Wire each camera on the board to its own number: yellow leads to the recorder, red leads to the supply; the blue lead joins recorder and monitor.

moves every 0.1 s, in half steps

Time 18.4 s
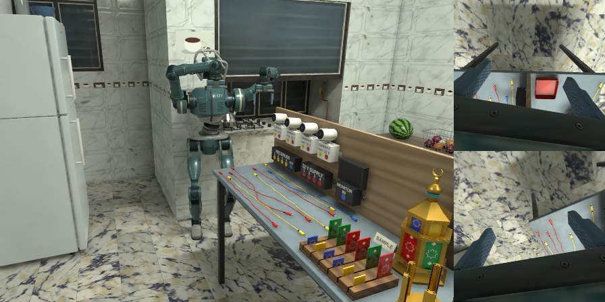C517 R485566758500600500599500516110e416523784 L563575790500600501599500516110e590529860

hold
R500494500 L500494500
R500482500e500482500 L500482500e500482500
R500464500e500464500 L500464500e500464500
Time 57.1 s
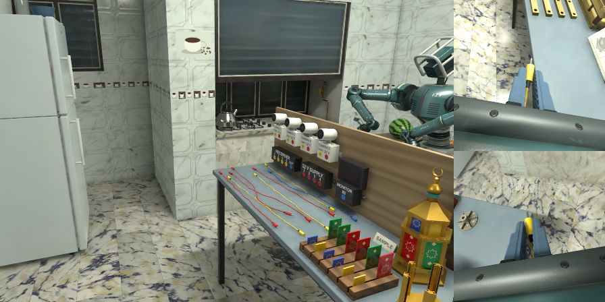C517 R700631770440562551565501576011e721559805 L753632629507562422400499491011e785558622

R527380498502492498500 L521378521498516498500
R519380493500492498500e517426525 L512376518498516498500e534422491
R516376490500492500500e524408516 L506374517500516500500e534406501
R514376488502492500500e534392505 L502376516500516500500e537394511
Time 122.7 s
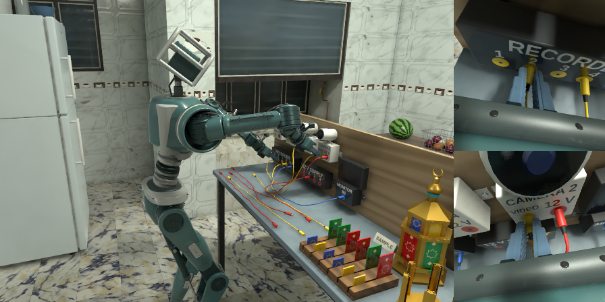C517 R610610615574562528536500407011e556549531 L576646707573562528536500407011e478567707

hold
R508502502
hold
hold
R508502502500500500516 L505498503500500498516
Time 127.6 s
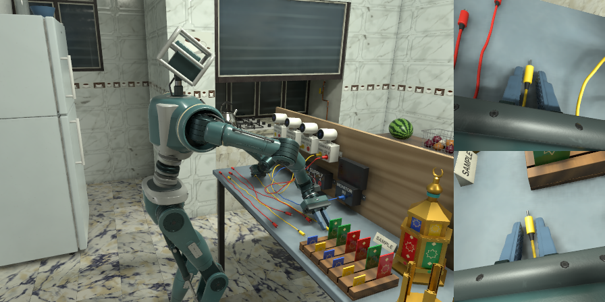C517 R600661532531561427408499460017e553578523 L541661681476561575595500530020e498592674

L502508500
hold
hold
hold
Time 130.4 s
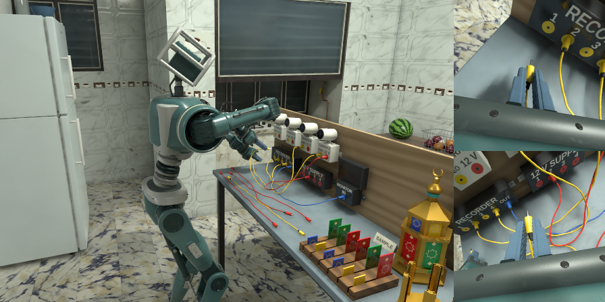C517 R553611650577562515509513401011e544549580 L551647708569561540559486420011e463568716

R546492606506472499500 L533496526496532499500
R564496592504474499500 L538498525496532499500
R572500575504478501500 L538498521497526497500
R572498565504482501500 L537498518498518498500
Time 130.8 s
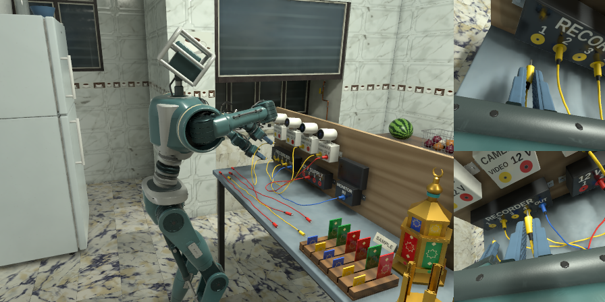C517 R564610671573561531527515405011e542553584 L559646713577560522540483410011e461567717

R567500551504486501500 L530498511498510500500
R559500540502488498500 L521498509
R542500524 L513500505500502500500
R526502510 L508500502
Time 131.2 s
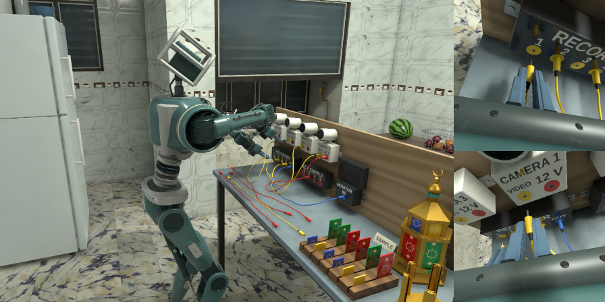C517 R576610680570561538535517408011e541557587 L564646715578560518535482408011e464566716

R514502503
L500500500
hold
hold
hold
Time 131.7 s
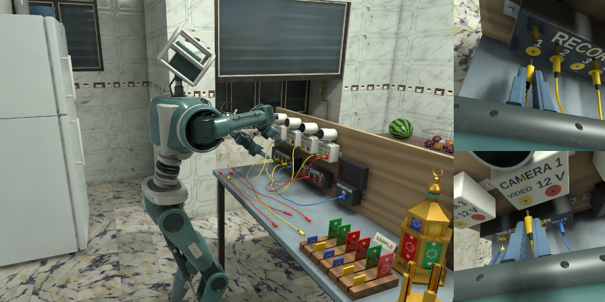C517 R577610680570561538535517408011e541557587 L565646715578560518535483408011e464567715

R510500502 L505498503
R517500506 L511498505502498500500
R517502508 L516498503
R515502507502498502500 L514498503
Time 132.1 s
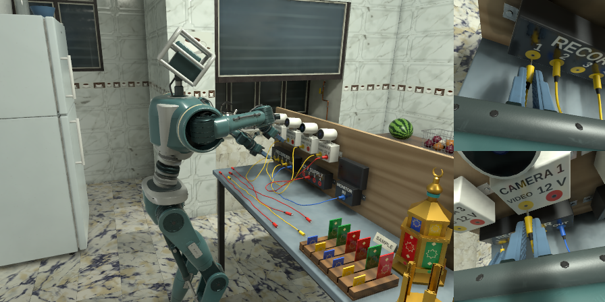C517 R580610681570561537535517408011e540558588 L567646716578560519535483408011e466566715

R515500505 L513498505
R518498504 L515500505500500502500
R515498505 L515500505
R520500504 L516498510
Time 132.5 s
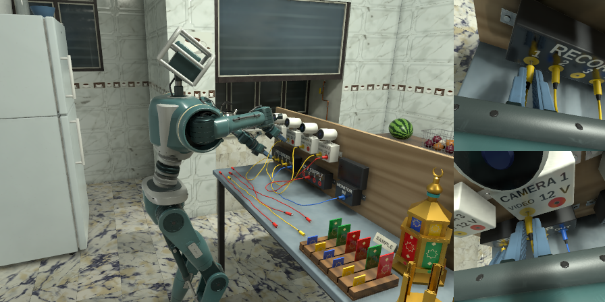C517 R583610682569561538535518408011e540559588 L569646717577561519536483408011e469565713

R523498505500500498500 L518494510501498496500
R526498504501502496500 L522494513501498494500
R526498504 L521492515
R530498504 L525492516
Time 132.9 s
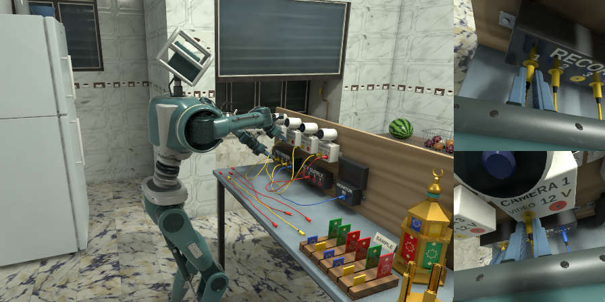C517 R584610683569562538535517408011e539560589 L571646717577561518535483408011e470566712

R531500507 L525494516
R525502506 L521496515
R526498504 L520492513
R524496501 L518490510
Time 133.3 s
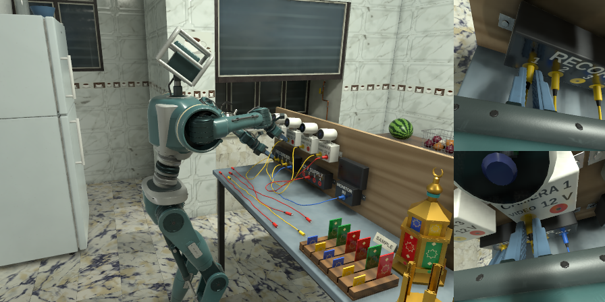C517 R585610683569562538535517408011e538561590 L572646718577561518535483408011e471566712

R518498502 L512494509503498497500
R510500500501500496500 L505496505502498498500
R508500502 L503498505
hold
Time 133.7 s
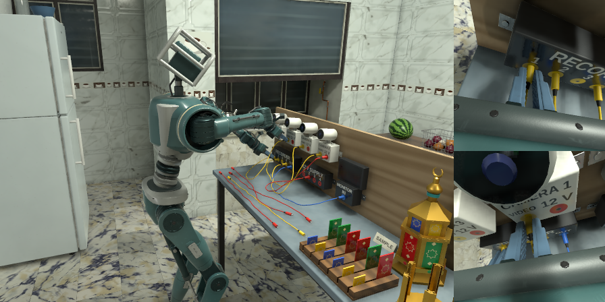C517 R585610683569562538535517408011e539560590 L572646717577561518536483408011e471565712

hold
R510500500500500498516 L505498505500500498516
hold
hold
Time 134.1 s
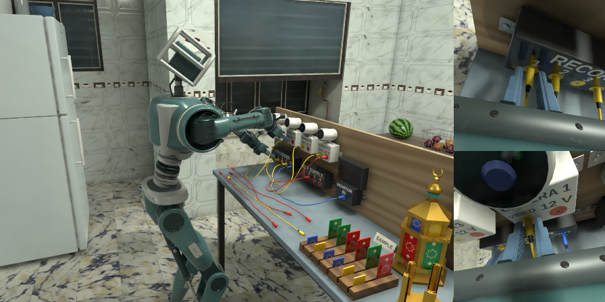C517 R586610683569562538535517408021e539560590 L572645718577561518535483408025e471566712

hold
hold
hold
R492496498 L495496497500498500500
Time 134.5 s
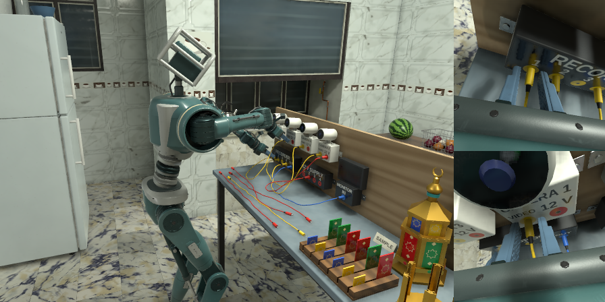C517 R586610683569561538536517408027e539561590 L572646718577561519535483408027e471566712

R479486491500502500500e506480493 L485488493
R460472475500506500500e513462478 L466480488502492500500
R437462451498510500500e519450467 L443474481502482500500e455490521
R424468426496518499500e520452463 L430478474502470500500e458498522
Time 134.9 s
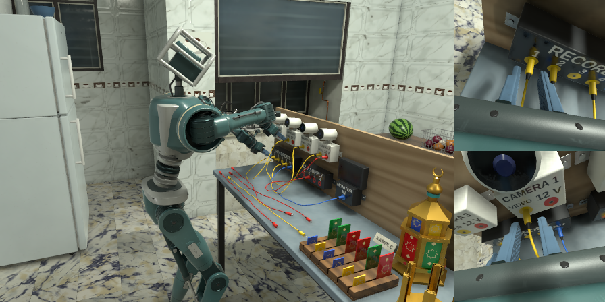C517 R578605678571561535532516407027e541554586 L565642715576561525542484411027e465563715

R422482405496526499500e517460467 L430488474503458503500e481502512
R436504390496532499500e515472468 L437500478505452503500
R455522380494534501500 L445510482503452503500
R469536372492534500497 L447516482503452503497
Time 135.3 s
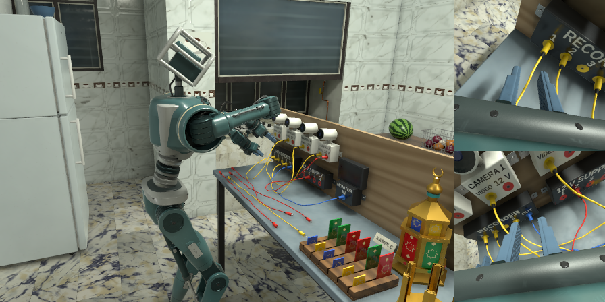C517 R564605656577561518512514402027e545547578 L551641711562561549569487428027e464565716

R479544371494534501500 L450516483503452505500
R487550372494534501500 L450516483503450505500
R493554374494534501500 L450514483503450505500
R497556374494532501500 L450514483503452505500
